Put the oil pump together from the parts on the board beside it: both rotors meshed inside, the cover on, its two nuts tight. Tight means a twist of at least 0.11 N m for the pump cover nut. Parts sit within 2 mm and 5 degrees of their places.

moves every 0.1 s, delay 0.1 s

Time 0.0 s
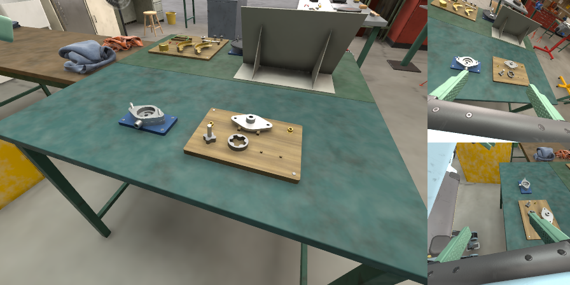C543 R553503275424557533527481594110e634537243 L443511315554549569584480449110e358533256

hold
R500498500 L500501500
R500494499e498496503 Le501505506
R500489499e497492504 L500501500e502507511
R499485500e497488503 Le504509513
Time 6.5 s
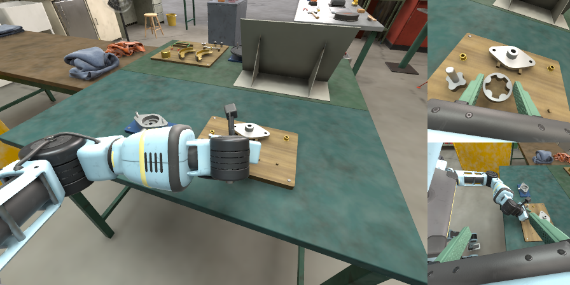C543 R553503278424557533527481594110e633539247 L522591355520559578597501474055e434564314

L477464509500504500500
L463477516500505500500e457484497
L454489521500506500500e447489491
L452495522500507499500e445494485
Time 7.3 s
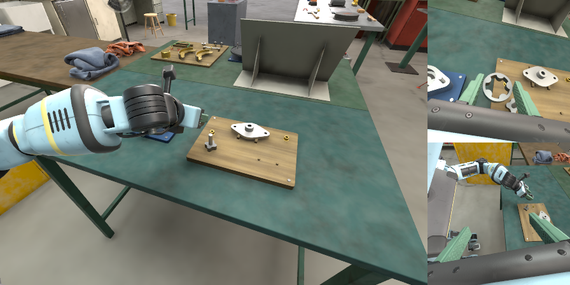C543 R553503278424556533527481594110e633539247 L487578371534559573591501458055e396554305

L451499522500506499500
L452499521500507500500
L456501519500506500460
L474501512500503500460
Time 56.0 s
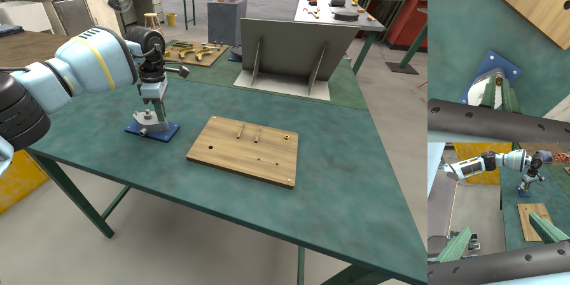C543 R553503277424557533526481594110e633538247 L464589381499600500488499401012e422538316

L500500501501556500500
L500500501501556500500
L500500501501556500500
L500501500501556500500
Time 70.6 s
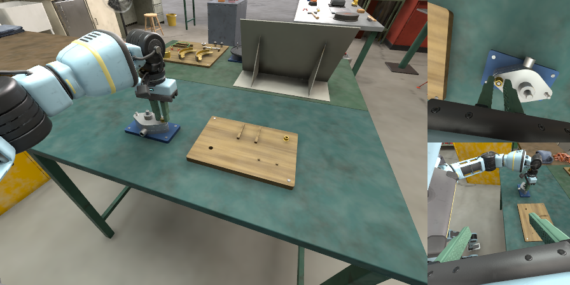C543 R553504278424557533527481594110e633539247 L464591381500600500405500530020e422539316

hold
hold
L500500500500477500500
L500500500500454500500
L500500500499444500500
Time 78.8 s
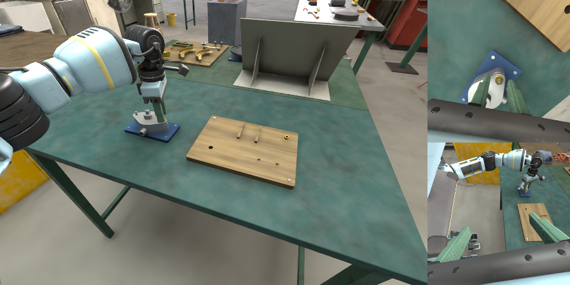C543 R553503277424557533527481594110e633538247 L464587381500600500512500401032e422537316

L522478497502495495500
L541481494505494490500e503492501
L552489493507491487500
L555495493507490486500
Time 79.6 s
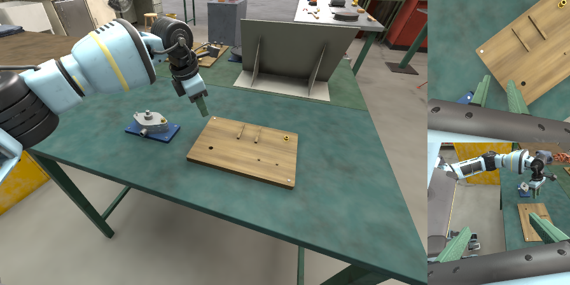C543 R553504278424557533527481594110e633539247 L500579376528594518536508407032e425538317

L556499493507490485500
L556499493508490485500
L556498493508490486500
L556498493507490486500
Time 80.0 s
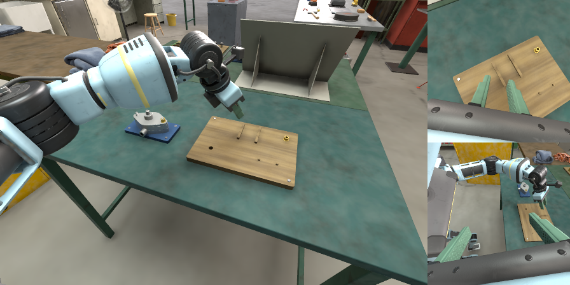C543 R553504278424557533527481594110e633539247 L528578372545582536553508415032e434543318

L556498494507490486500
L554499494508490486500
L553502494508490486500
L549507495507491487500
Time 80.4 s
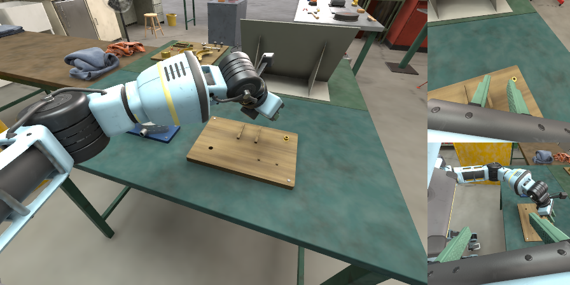C543 R553504278424557533527481594110e633539247 L549578369554569549564504423032e444546317

L536519496505493490500e526518495
L522529499504495494500
L509530501502498497500
L502523501
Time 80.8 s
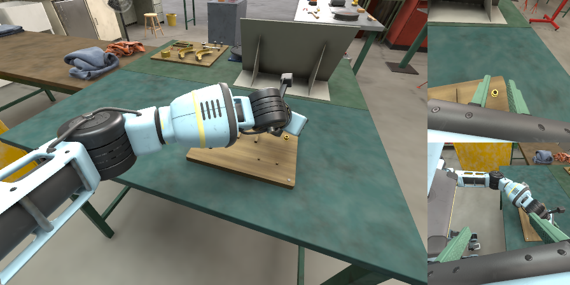C543 R553503277424557533527481594110e633538247 L563586367557558558571500429032e456553315

L500514500
L500507500
hold
hold
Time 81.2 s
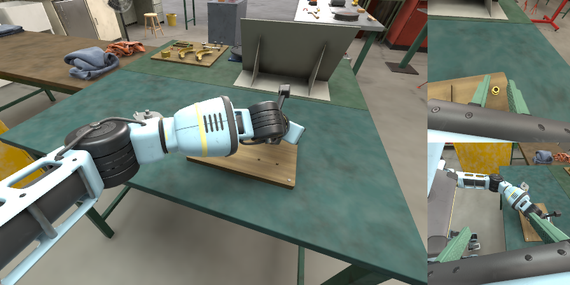C543 R553503277424557533527481594110e633538247 L563591367558558558571500429032e457557314

hold
L499505500
L499510500
L499512500
L500511500501501500500
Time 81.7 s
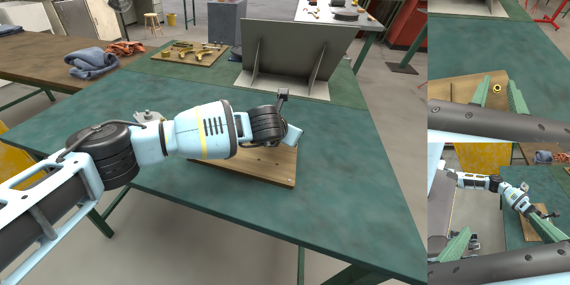C543 R553503277424557533527481594110e633538247 L562594367558558558571500429032e456558314

L500507500
L500503500500500500500
hold
hold
L500500500
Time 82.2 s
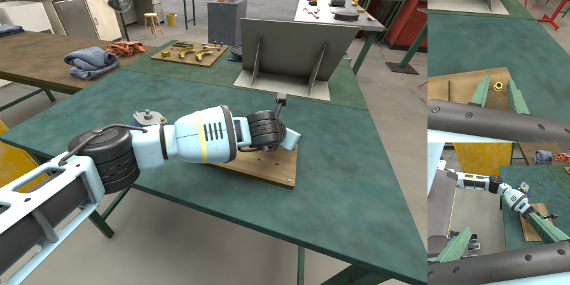C543 R553503277424557533527481594110e633538247 L562596367558557558570500429032e456560313

hold
L500500500500500500468
hold
hold
hold
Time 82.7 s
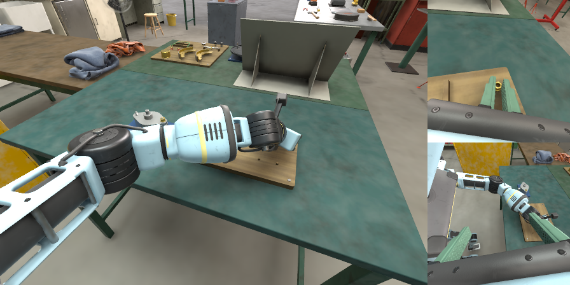C543 R553503277424557533527481594110e633538247 L562596367558557558570500429013e456560313

L500499500
L500490500
L499479500
L495465500e494479505
L489458501500499500500e488476506
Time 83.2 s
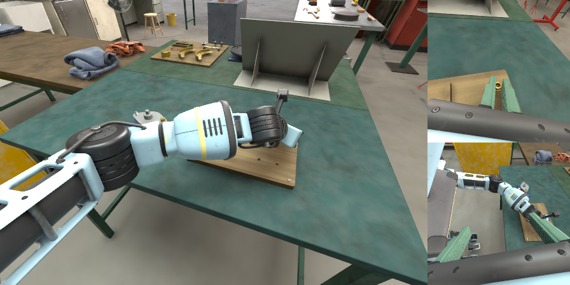C543 R553503277424557533527481594110e633538247 L562590367558557558570500429012e455555314

L473464505500497500500e476480507
L458479508499495500500
L449489510500495500500
L447496510500495500500
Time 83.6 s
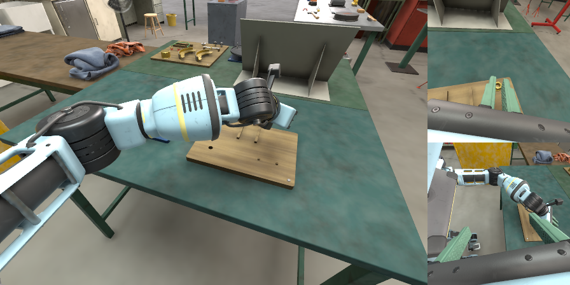C543 R553503278424556533527481594110e633539247 L551578370556557560573500432012e446550317

L447500510500494500500
L446500510500494500500e457498496
L446500510500494501500e458496494
L446500510500494500500e460497492
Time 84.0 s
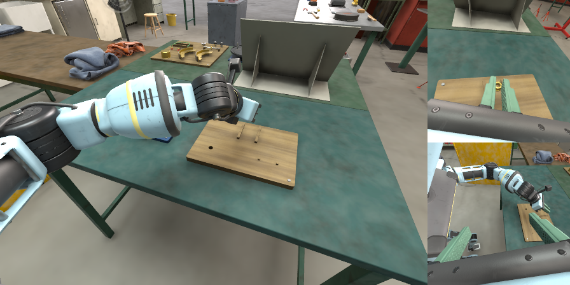C543 R553503278424556533527481594110e633539247 L529577374551557565579500438012e427551316

L447501510499494500500
L447501510500494500500
L447500510500494500500
L447500510500494500500
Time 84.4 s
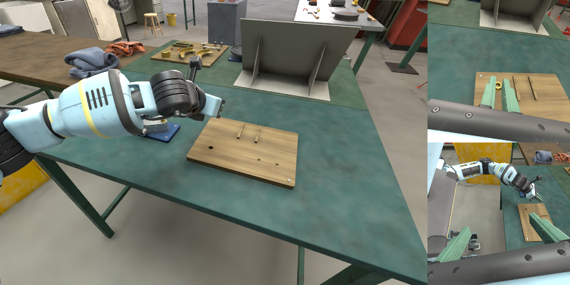C543 R553503277424556533527481594110e633539247 L502577379544557570585501447012e405550310

L447500510500494500500e466495483
L447500510500494500500e468494482
L446500510500494500500e471495482
L447501509499495500500e471496480
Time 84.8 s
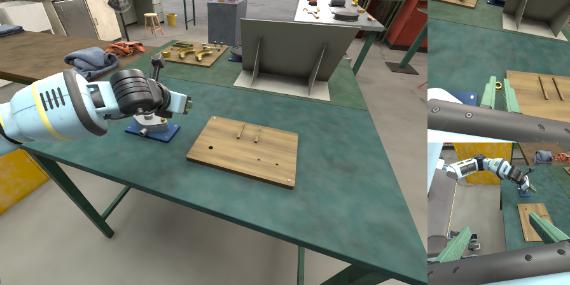C543 R553503278424556533527481594110e633539247 L482577384538557573588501453012e394549305

L447500510500495500500e474497480
L447499510500494500500e476496480
L450501509500494500500
L454502509500495500500
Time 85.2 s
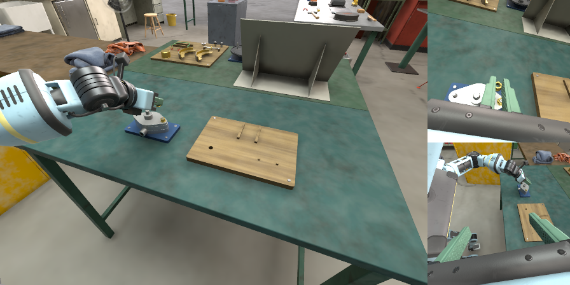C543 R553503277424556533527481594110e633539247 L456577388531557576592501462012e381547294

L463505507500496500500
L473508505500497500500
L486512503500498500500
L495514501
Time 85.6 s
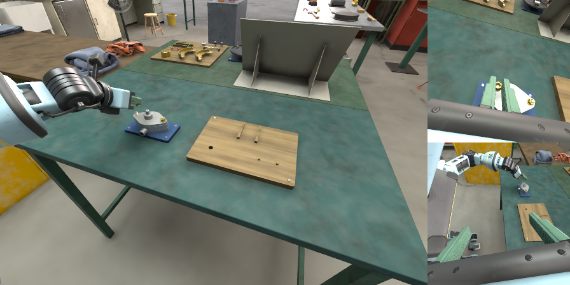C543 R553503277424557533527481594110e633538247 L443579391527557577594501466012e377547291

L499510500
L500505501
hold
L500501500
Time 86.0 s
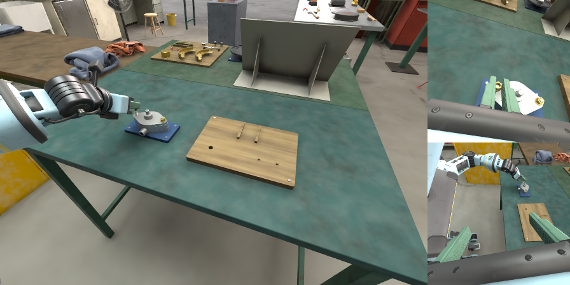C543 R553503277424557533527481594110e633538247 L441583391527557577594501467012e377549290

hold
hold
L499501499
L498502498
L498503499
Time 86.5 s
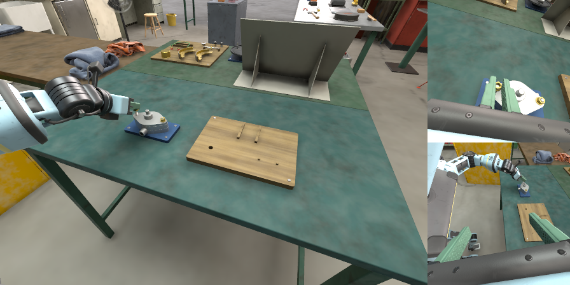C543 R553503277424557533527481594110e633538247 L441583391527557577594501467012e376549290

L499503499
L500503500
L500503500
L501503500
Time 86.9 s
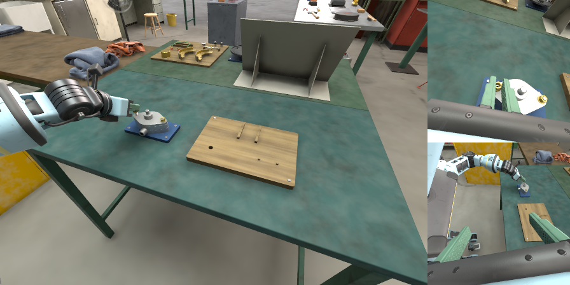C543 R553503277424557533527481594110e633538247 L441585391527557577594501467012e376549289

L500503500
L500503500
L500503500
L500503500
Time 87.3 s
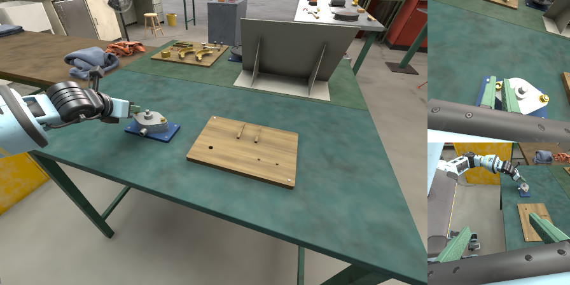C543 R553503277424557533527481594110e633538247 L441586391527557577594501467012e376550289

L500503500
hold
hold
L500502500
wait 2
L500502500500500501514
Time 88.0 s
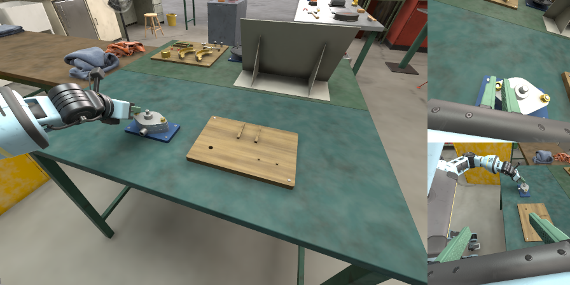C543 R553503277424557533527481594110e633538247 L441587391527557578594501467012e376550290

hold
hold
hold
L499500500498500500500
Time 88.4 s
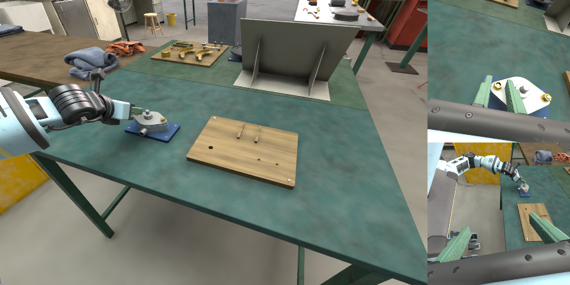C543 R553503277424557533527481594110e633538247 L441587391526557578594502467026e376550290

L500500500495500501500e502493503
L500501501491500503500
L500501501487500505500
L501502500483500505500
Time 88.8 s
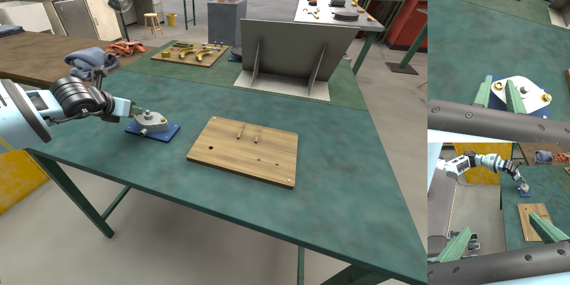C543 R553503278424557533527481594110e633539247 L441588391524565572594501467026e378549291

L501501499482500505500
L500501499482500506500
L500501499482500506500
L500501499482500506500
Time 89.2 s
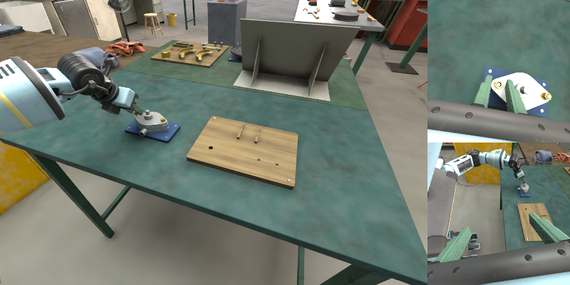C543 R553503278424557533527481594110e633539247 L441589391517584552594501467026e385545298

L500501499482500506500
L499501499482500506500
L499501500482500506500
L500501500483500506500
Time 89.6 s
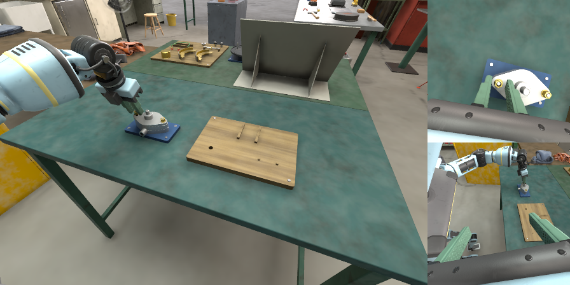C543 R553503278424557533527481594110e633539247 L440589391509596528594500467026e397542307

L500501499483500506500
L499500499485500505500
L500500500489500503500
L500500500493500502500
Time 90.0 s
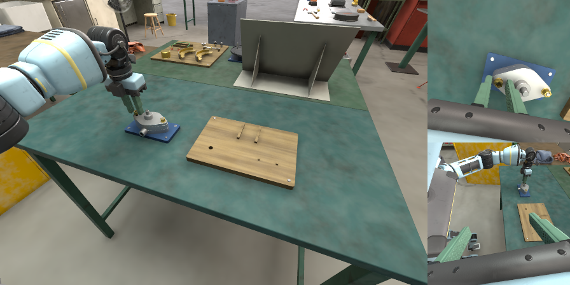C543 R553503278424557533527481594110e633539247 L440590390502600504594500467026e413539314

hold
hold
L499500500
hold
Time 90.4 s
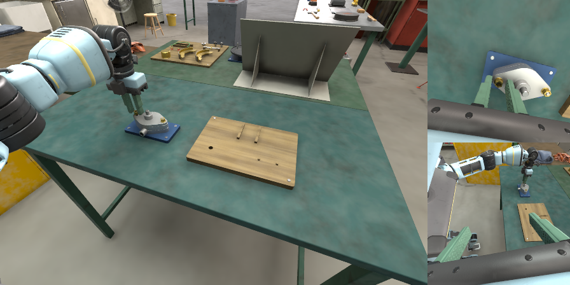C543 R553503278424557533527481594110e633539247 L440590390500600500594499467026e420538316

L500500500500489500500
L500500500500469500500
L500500500499454500500
L500500500499450500500
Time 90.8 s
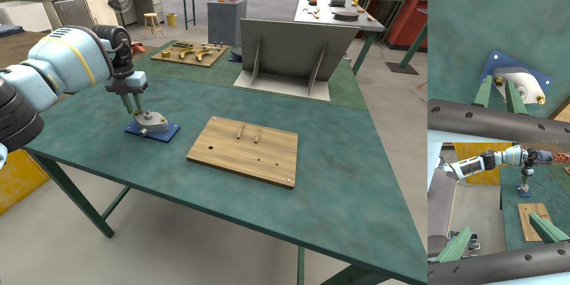C543 R553503278424557533527481594110e633539247 L440590390500600500600500506026e420538316

L500500500499450500500
L500500500499450500500
L500500500499449500500
L500500500500449500500
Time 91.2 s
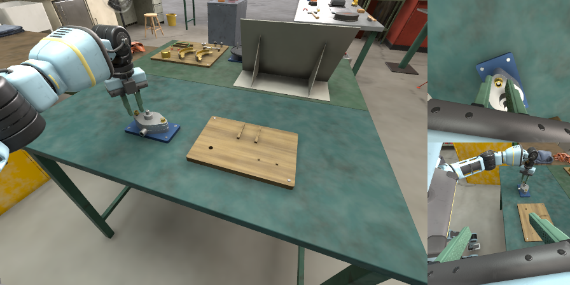C543 R553503278424557533527481594110e633539247 L440590390500600500569500572026e420538316

L500500499500450500500
L500500499499450500500
L499500500499454499500
L500500500499462499500
